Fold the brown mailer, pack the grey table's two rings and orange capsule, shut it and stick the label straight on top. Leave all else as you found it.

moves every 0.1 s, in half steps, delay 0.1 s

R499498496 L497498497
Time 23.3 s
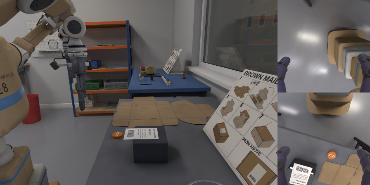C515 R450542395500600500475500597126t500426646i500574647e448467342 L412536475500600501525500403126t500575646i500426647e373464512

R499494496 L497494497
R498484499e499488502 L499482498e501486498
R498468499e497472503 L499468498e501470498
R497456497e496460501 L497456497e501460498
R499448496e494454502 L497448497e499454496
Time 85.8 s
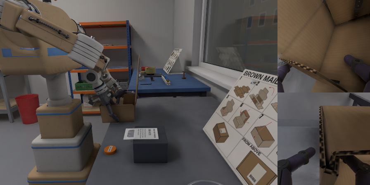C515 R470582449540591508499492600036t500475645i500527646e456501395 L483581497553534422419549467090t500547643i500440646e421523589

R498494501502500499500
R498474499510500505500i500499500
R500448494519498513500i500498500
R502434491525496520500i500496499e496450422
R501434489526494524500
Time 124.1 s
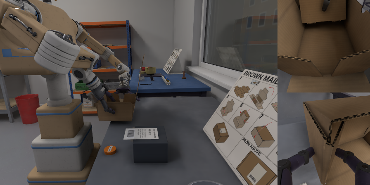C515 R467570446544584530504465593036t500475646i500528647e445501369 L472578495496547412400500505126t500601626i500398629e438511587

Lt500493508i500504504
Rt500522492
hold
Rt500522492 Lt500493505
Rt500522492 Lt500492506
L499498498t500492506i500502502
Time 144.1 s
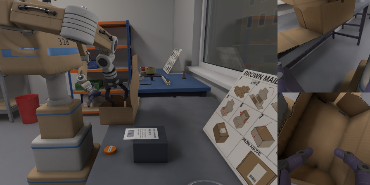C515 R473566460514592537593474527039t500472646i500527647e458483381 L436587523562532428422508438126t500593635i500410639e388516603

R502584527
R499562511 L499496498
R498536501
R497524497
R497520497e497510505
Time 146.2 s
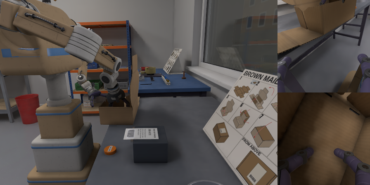C515 R474583465513592538593475527038t500473646i500527647e457496389 L436587523562531428423508437126t500574646i500431647e388517603

Rt500491503 Lt500490503i500522501
Lt500489503i500518499
Lt500493501i500514497
Rt500491502 Lt500493501i500508498
Lt500493500
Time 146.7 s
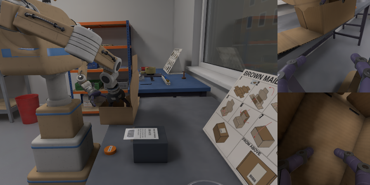C515 R474583465513592538593475527038t500472646i500527647e457496389 L436587523562531428423509437085t500561649i500460647e388517603

Rt500490502 Lt500493500
Lt500492499
Lt500490499
Lt500490498
Lt500489497
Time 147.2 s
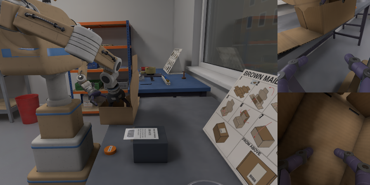C515 R474583465514592538593475527039t500472646i500527647e457496389 L436587523562531428423508437069t500547649i500462647e388517603

hold
hold
Rt500490502
L499498496
hold
hold
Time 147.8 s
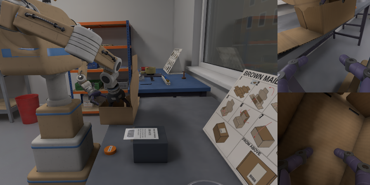C515 R474583465514592538593475527039t500472646i500527647e457496389 L436587523562531428423508437060t500538646i500462647e388517603

hold
Rt500491503 L531516478
L561530459
L557522460
L536506475500502500500
Rt500491502 L526500482
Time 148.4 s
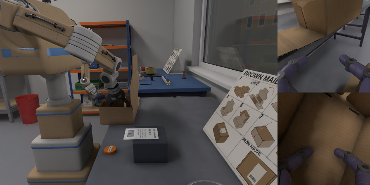C515 R474583465514592538593475527039t500472646i500527647e457496389 L446591517562531428423509437060t500538646i500462647e392523598

L521496486
L514484492
L508472500e515484516
Rt500492502 L514466513505512494500e529470529
L523464522509526489500
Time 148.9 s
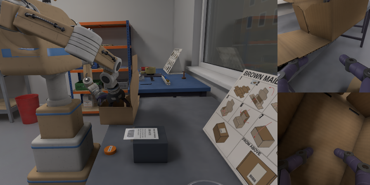C515 R474583465514592538593475527039t500472646i500527647e457496389 L451589514561531427422508438059t500538646i500462647e396522598

L524458526511532486500
L518452526511534488500
L514448525511536488500
L515446523509536489500i500499500
L517452508511534486500
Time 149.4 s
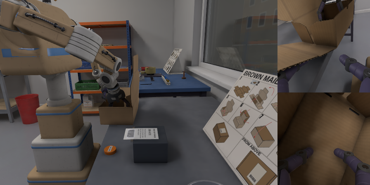C515 R474583465514592538593475527039t500472646i500527647e457496389 L456578521543533416410522463059t500538646i500463647e406508608

L516458491510534485500i500498500
L516464483509534483500
L517464480511534482500i500497500
L519464478511532482500
L517466474513532481500
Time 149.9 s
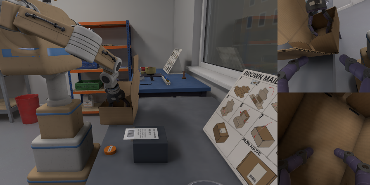C515 R474583465514592538593475527039t500472645i500527647e457496389 L460568520521537410408538494060t500538646i500462647e414500611

L516474468513528480500
Rt500492503 L514484463512526476500i500500501
L513488459513526473500
L515488458514524475500i500502501
L513490461515522473500
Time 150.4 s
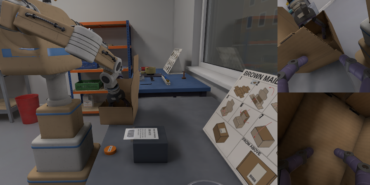C515 R474583465513592538593475527038t500472646i500527647e457496389 L464562511506545411419555522060t500538646i500462647e425499607

L513492465515520473500i500501499
L511496472515518473500i500499499e536492479
L511498474516518470500i500497498
Rt500492502 L512498476516516470500i500494499
L512498476516516470500i500492500
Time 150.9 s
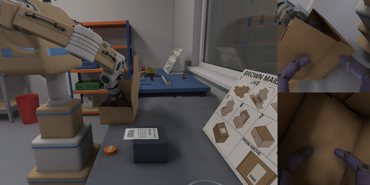C515 R474583465513592538593475527038t500472646i500527647e457496389 L468562503503555417442569544057t500538646i500465646e434498601

L508502477518514470500i500491502
L506504477518512470500i500491503
L506506479521510471500i500493503
L505508480523508472500i500498503
L503510480525508472500i500505502
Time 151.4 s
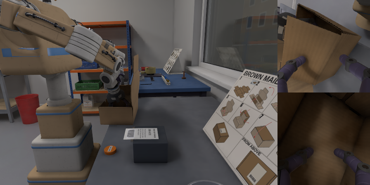C515 R474583465513592538593475527038t500472646i500527647e457496389 L471563499510566426468573561066t500538646i500456647e440497597

L503510482526508474500i500511500
L502512485528508475500
L500514487529508477500
L499516490531508478500e538496453
L499516490530506481500e539494449
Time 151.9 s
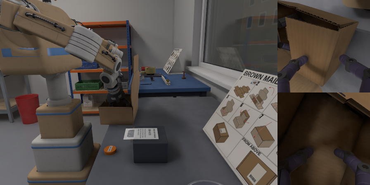C515 R474583465513592538593475527038t500472646i500527647e457496389 L472566495523578442491561578060t500538646i500462649e446498589

L500508494519504488500
Li500503500
hold
hold
L500500500507502494500t500494500i500503498
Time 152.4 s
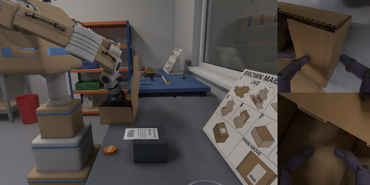C515 R474583465514591538593475527038t500473646i500527647e457496389 L473569494529583452499550586058t500538646i500464648e451497582

L502502499513504486500t500498500i500507498
L503502497516506483500t500495500i500512497
L504502499514506485500
L504504499515504487500
L502508501516502491500
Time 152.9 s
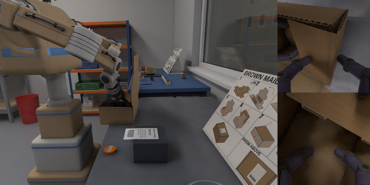C515 R474583465514591538593475527038t500473646i500527647e457496389 L474569494536584458507542590047t500533646i500470646e454497578

L502514501517502495500
L502518501518500499500
L500520500519500501500
L499522498519500501500
Rt500491502 L499524496516500499500t500495499i500508499
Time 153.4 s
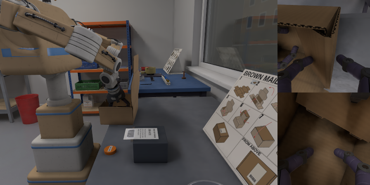C515 R474583465514591538593475527038t500473646i500527647e457496389 L474573494539587470511528595043t500532646i500473645e458498568

L498526499515500500500
L498530501515500500500t500495499i500507499
L498528501512498499500t500496499i500507499
L498516499508498500500t500496500i500508499
Lt500495499i500509498
